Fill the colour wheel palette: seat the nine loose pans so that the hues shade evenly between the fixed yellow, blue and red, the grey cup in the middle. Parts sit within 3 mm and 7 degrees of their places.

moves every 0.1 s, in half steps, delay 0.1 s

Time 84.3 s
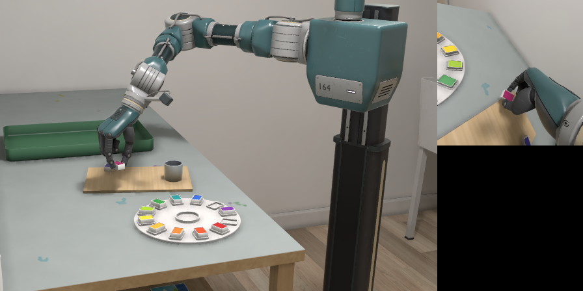C517 R444629618500600500427500431010t515528624i516561626m506544569r490541561l479540556e477558713

R606498437500474500500
R606498437500474500500
R606500437500474500500
R608500437500474498500
R609498435500474498500
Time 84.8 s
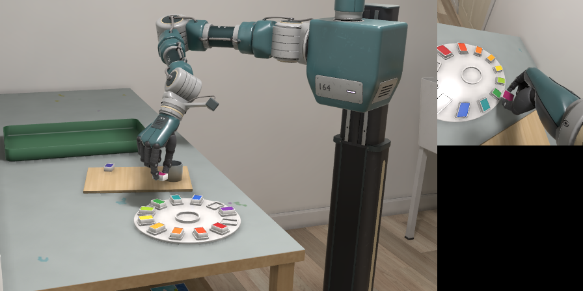C517 R472629600499600501446500416010t515528624i516561626m506544569r490541561l479540556e472559701

R606500437500474500500
R606502437498474500500
R606510437498474500500
R602520440500476500500
R582532453500478500500e501470401
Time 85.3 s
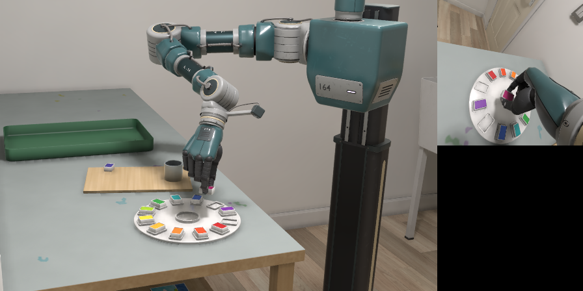C517 R503632581499600501470500404010t515528624i516561626m506544569r490541561l479540556e468564672

R557542468498482500500
R529540482498488500500
R515536494500494498500
R506524499
R504512499
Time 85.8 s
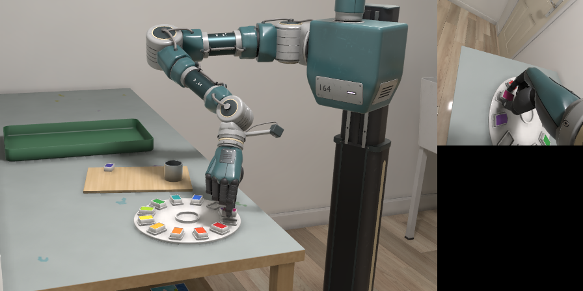C517 R511641576500600500480500402010t515528624i516561626m506544569r490541561l479540556e468562661

R502504500
hold
hold
hold
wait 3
R504502501
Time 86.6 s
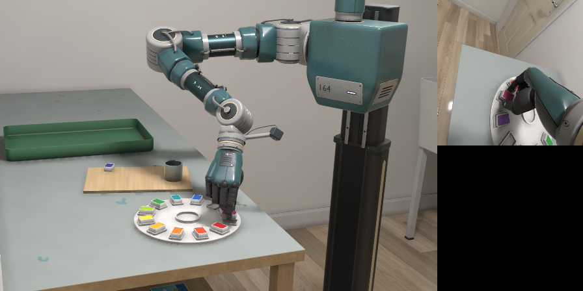C517 R511642576500600500480500402010t515528624i516561626m506544569r490541561l479540556e468564661

R504506503
R502508502
R502510500
R502508500
R504506501t500504499i500497499m500500499r500500499l500500499
